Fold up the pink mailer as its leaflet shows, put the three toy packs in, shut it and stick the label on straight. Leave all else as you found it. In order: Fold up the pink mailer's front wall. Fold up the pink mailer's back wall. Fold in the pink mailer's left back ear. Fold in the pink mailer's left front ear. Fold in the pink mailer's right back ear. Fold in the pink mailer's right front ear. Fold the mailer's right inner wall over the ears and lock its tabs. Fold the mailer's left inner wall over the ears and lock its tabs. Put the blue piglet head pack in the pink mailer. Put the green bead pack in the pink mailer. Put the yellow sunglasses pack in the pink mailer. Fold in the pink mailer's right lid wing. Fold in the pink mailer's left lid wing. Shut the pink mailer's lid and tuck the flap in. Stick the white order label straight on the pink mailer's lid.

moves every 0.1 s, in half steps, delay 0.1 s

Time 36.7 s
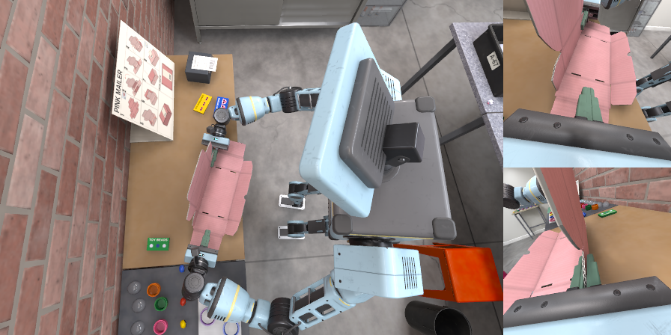C573 R469761329477525406403501524002e557736395 L468761261515555582597507478000e533726193

L450516503507502489500
L446512508502500495500
L455508510501500497500
L468508507
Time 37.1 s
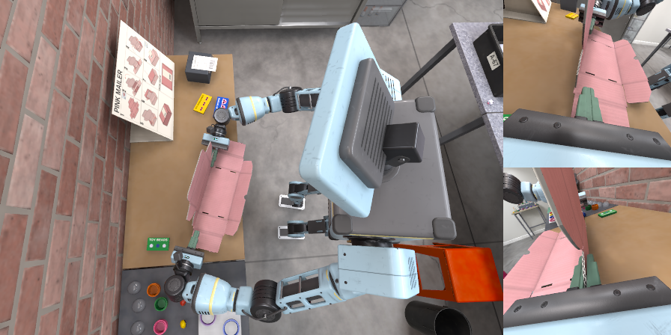C573 R469761329477525406403501524002e557736395 L457764261522547586597500475000e520720208

L472506505
L477504508
L489500506
hold
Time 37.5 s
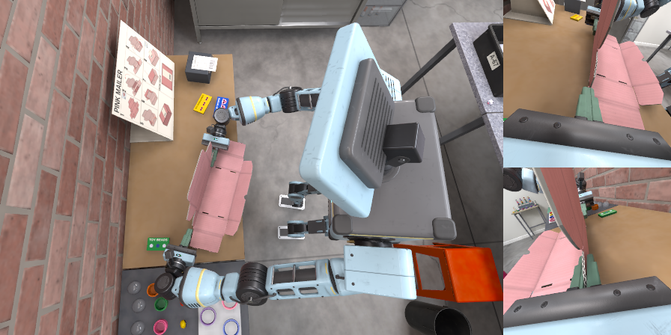C573 R469761329477525406403501524002e557736395 L451765263522546586597500475000e509708222

hold
hold
hold
hold
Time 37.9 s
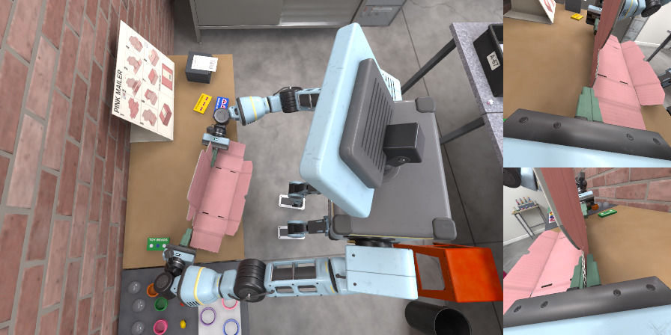C573 R469761329477525406403501524002e557736395 L451765263522547586597499476000e509707223

R500506500503496501500 L499506498500496500500e523536464
R500508500503492501500 L507504495500492500500e548566432
R499510498502490499500 L519500493500490500500
R499508498503488501500 L521494493501488502500
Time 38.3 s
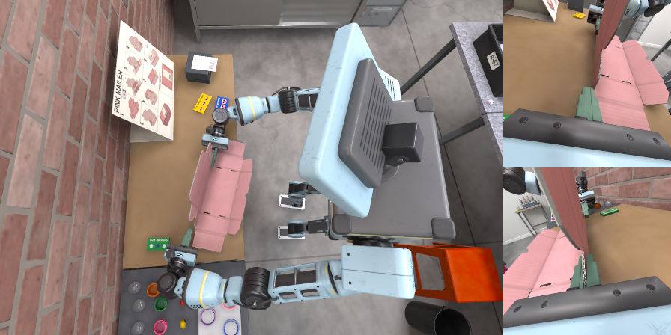C573 R469762329480525405402500520002e556736395 L452766263519547586598499479000e514715216

R502514499502488499500 L525500493500486500500
R501514502502488499500 L521500495502486499500
R500512500503488501500 L520500495502488499500
R498506501503492501500
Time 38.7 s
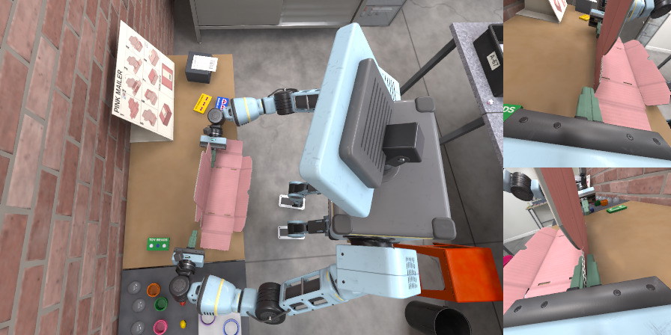C573 R470765329489525404401501511002e551734392 L457766262510547588599500489000e525725204

L504500499500498500500
hold
R500504500 L500500500
L500500506503500501500
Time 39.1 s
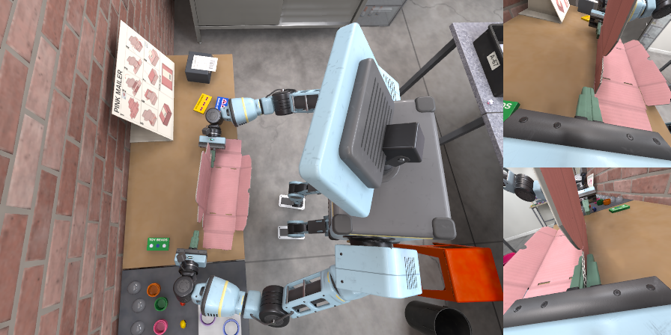C573 R469765329492525404400501509002e549733391 L458766261508547588600500491000e529726201

L502500529508500499500
L510500547510502499500
L529500534508502499500
L547500513504500501500
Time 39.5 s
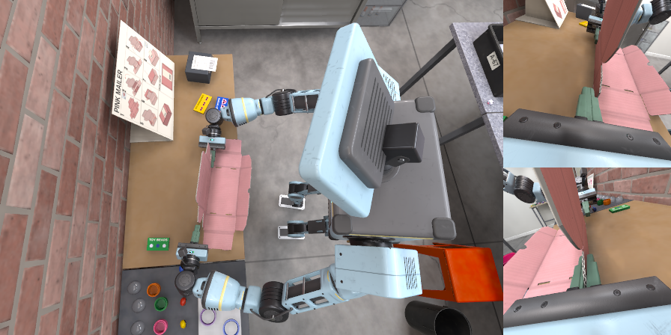C573 R469765329492525404400501509002e549733390 L460766268509542590600500490000e529728204

L551500512506498500500
L548500523508500499500
L542502536510500499500
L537502540510500499500
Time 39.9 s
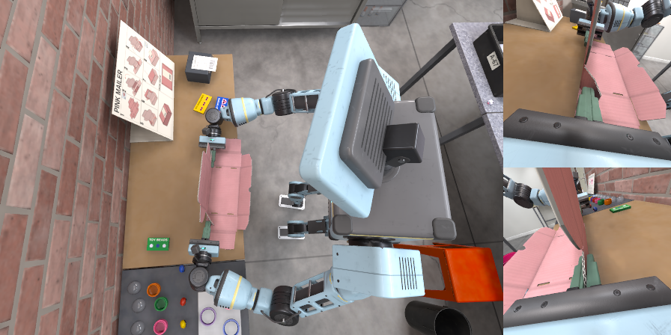C573 R470765329492526404400501508003e549733390 L471766272508538592600500491000e538734199

L533502546510500499500
L523500547512500498500e512514515
L505500549512502498500
L482500546510502499500
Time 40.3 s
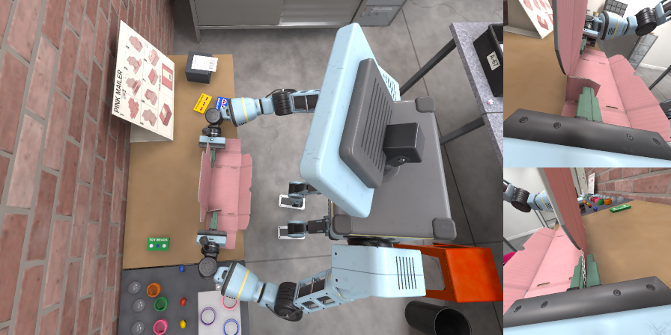C573 R470765329493526404400501508003e548733390 L477766282508530595600500491000e543738202

L465500540506500500500
L461500528
L474500516500500500500
hold
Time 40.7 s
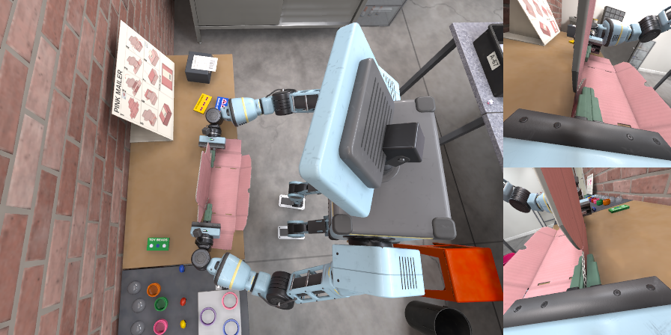C573 R469765329491526404400501509002e549733391 L470766289509526596600500491000e537738210

hold
hold
hold
hold
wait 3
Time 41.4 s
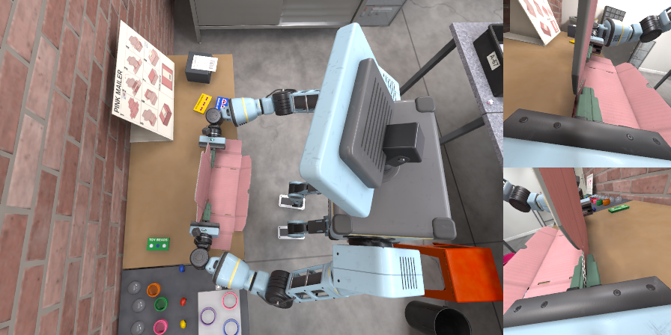C573 R469765329491525404400501509002e549733391 L469766289509526596600500491000e536737212

hold
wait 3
L503500497
L520500485498500501500
L534500469496500501500
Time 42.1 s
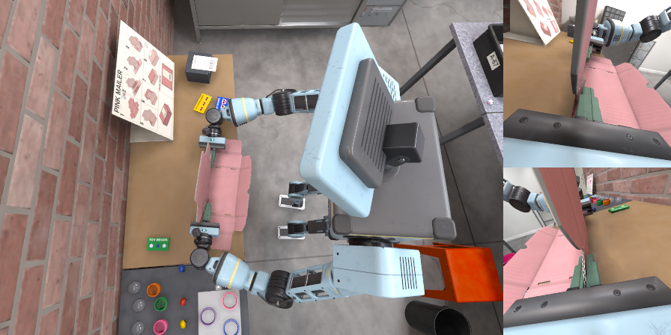C573 R469765329491526404400501509002e549733391 L470766289509526596600500491000e536737211

L529500456494500500500
L516500450489500500500
L502500444487500500500
L499500437485500501500
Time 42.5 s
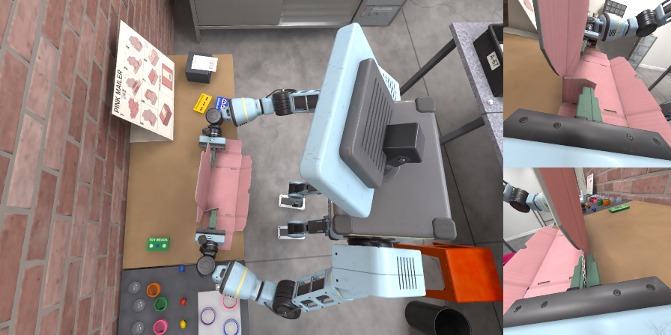C573 R469765329491526404400501509002e549733391 L475766280508531595600500491000e542738202

L517500426484500502500
L540500420484500502500
L558502431488502502500
L569506450494502500540
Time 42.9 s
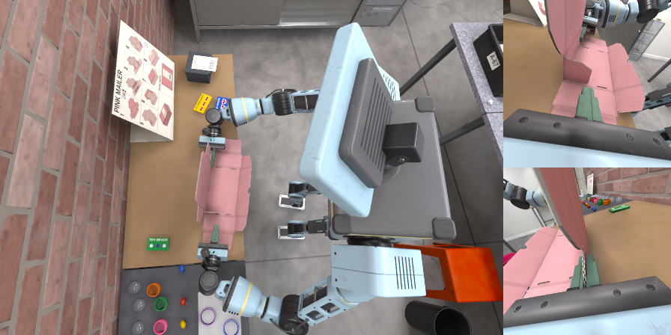C573 R469765329492525404400501509002e549733390 L479766265508542590600500492000e547734190

L579510472502500499540
L589512488508500499540
L593514493510500499540e577496465
L591514494512500498532e574492468
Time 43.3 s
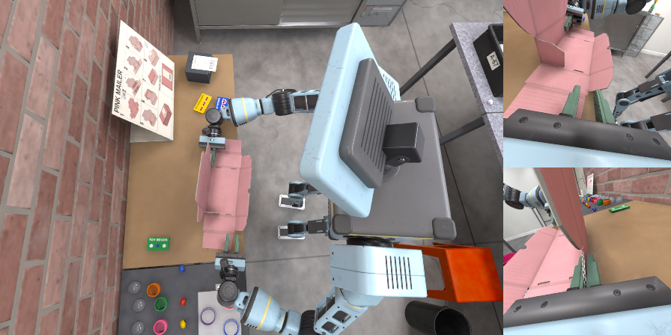C573 R469765329492526404400501509002e549733391 L497768257508542590600500491034e563733179

L588514497512500498500
L578510504508500499500
L548506528504502501500
L515502543
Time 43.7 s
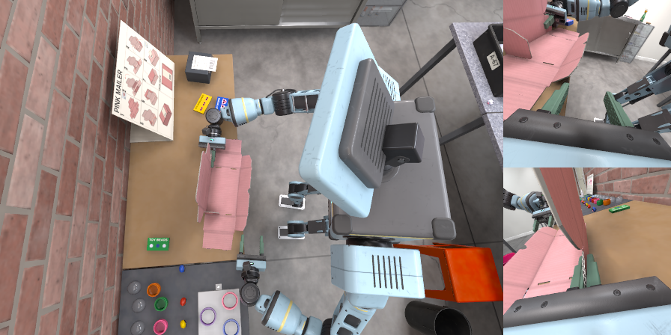C573 R469765329492526404400501509002e549733391 L516770257508535593600500491066e578731173

L482496534502500499500
L465490516
L463480511
L472472516
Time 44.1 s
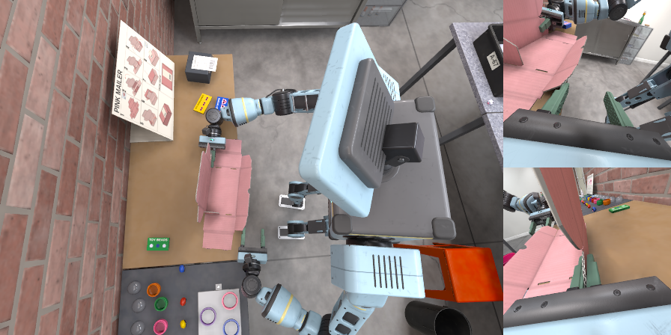C573 R469765329491526404400501509002e549733391 L515769264508534594600500491066e576734176

L480472526
L483474536
L489482540
L492492543
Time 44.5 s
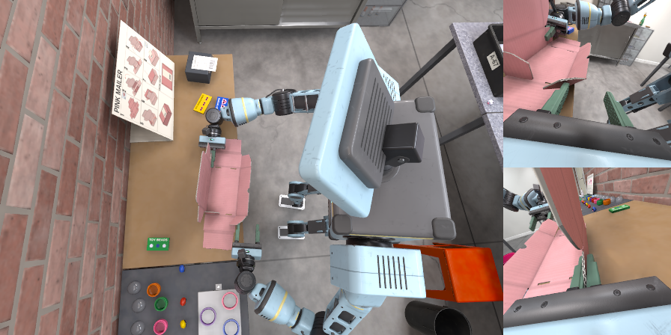C573 R469765329492526404400501509002e549733391 L509764269508534594600500491066e570735178

L487504543
L480510541
L478514540
L480514534500502500483
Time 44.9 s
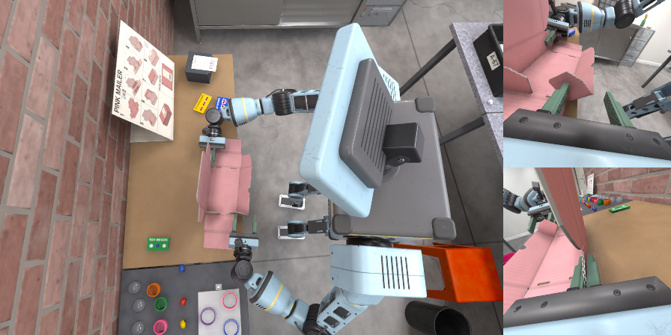C573 R469765329492526404400501509002e549733391 L506763278508534594600500491066e566738184

L480510522
L482504510500500500471
L479504505
L475508507498496501479
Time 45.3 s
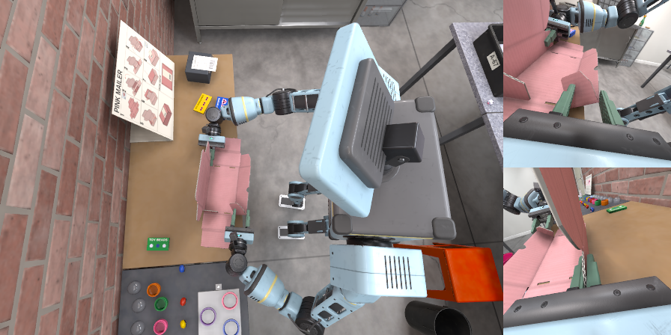C573 R468765331489526404401499511002e549733391 L503765282510534594599500489038e561740189

L474508511
L474512511499496503478
L476516510
L484524508
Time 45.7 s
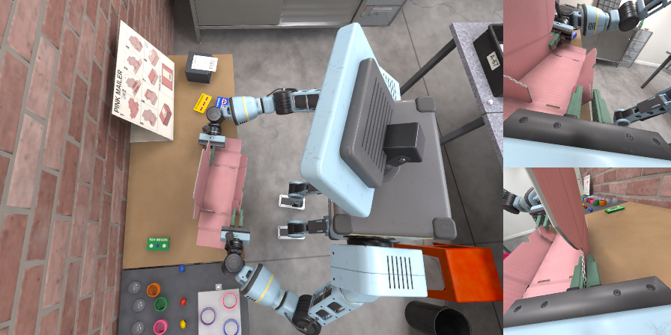C573 R468765331488526404401499512003e549733391 L499763283510532594599501489014e558740191

L495528504
L497528503493498498500
hold
hold
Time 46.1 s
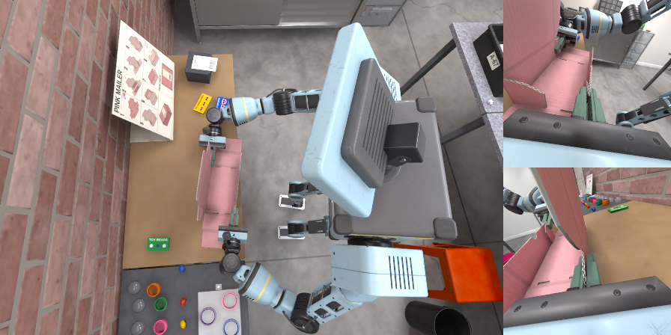C573 R469765330491526404400500510002e549733391 L497762284509532594600501490005e557740192

L505522496494500500540
L511518490494500500540
L517512483494500500540
L511488477496498501540
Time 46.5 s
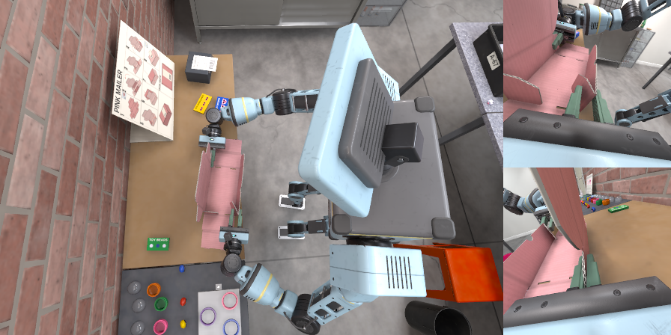C573 R469765329491526404400501510002e549733391 L498765282509533594600500490028e558740191

L504476446490500501500
L497470418484502503490
L492476441481504511500
L494486483478508521500
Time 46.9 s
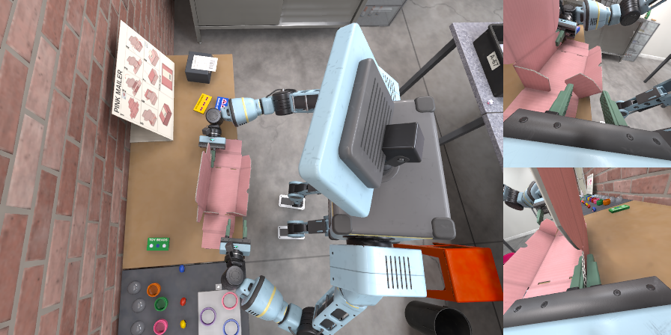C573 R469765329491526404400501509002e549733391 L499759270508542591600502490044e560735182

L492490503478510527500
L491490505478510527500
L491490503478510527500
L492490503478510527500
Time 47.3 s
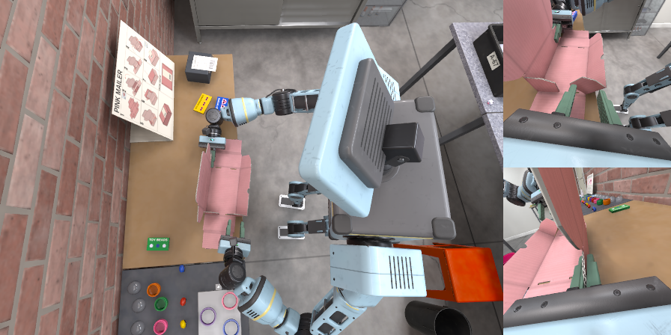C573 R469765329491526404400501509002e549733391 L497756270505558582596519481040e556730178

L492488503478510527500
L492488503478510527500
L491488503478510527500
L491488503478510527500
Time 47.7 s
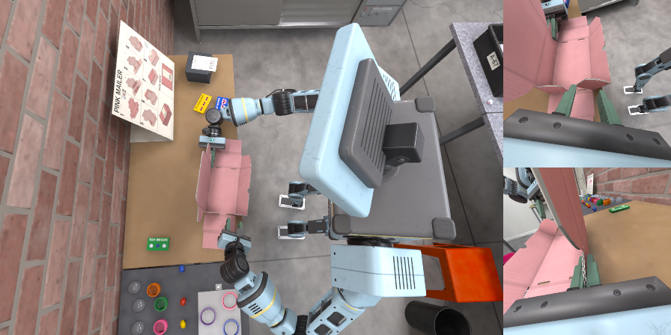C573 R469765329491526404400501509002e549733391 L495754270497571571589534469040e551727178

L490488501477510525500
L492490501477508525500
L492490503478508527500
L493490505478510527500
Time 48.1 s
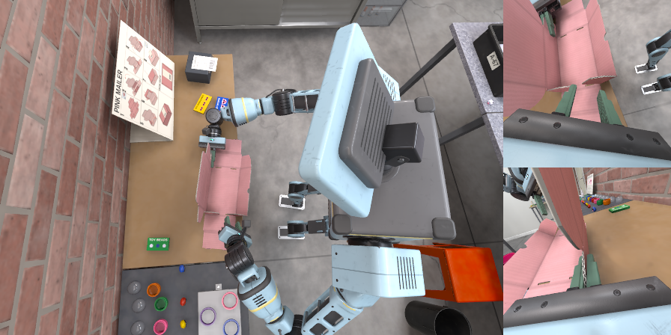C573 R469765329492526404400501509002e549733391 L493751271486580558578545457040e546724179

L493494505478510527500
L494496502478510527500
L496496501478510527500
L497496503478510527500
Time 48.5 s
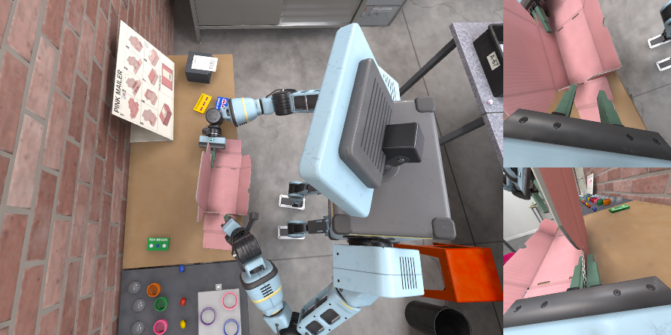C573 R469765329492526404400501509002e549733391 L492749271473585545564551443040e542724181

L498500505478510527500
L498502505478510527500
L498502505477510525500
L499502504477510525500
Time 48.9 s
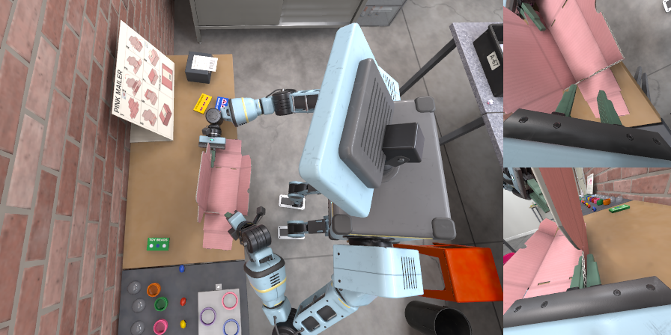C573 R469765329492526404400501509002e549733391 L491749272458585533548552429040e539724184

L502504506478510527500
L502506506478510527500
L503506508478510527500
L503506508478510527500
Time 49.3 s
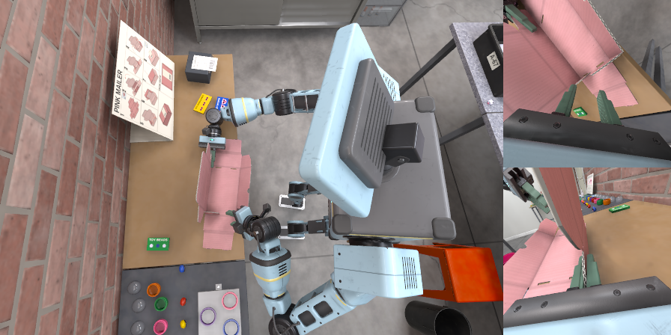C573 R469765329492526404400501509002e549733391 L492750274444579523532547418040e537726188

L502506506478508527500
L503506508478508527500e493506517
L505506507478510527500
L503504508478510527500
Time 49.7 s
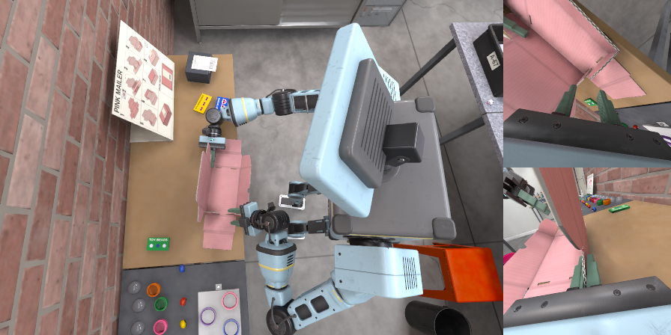C573 R469765329492526404400501509002e549733391 L493751275430569515517537409040e536728192

L505506507478510527500
L503506508478510527500
L500514506477508525500
L498524507479508524500
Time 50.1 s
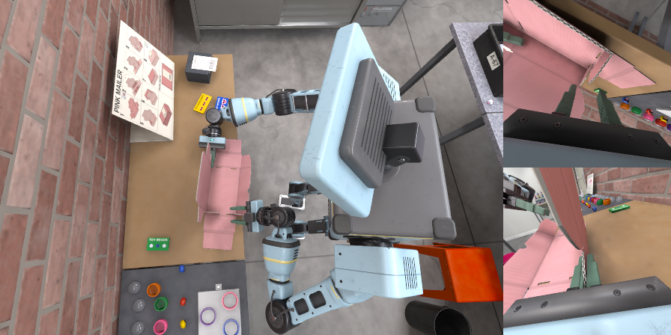C573 R469765329492526404400501509002e549733391 L493752277418556510504523403040e536730194

L493536505479510524500e502506506
L488546502481510524500e502504506
L486554503483508523500e505508507
L486556503482508521500
